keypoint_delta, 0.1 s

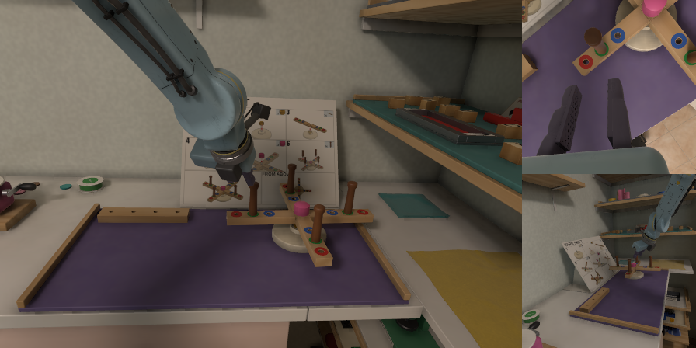R -12 240 566, 26 79 55, 93 -6 -36, 29. Camera 418, 2 38 93, 100 -5 0

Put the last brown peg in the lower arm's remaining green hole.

R491468473500500500499500500
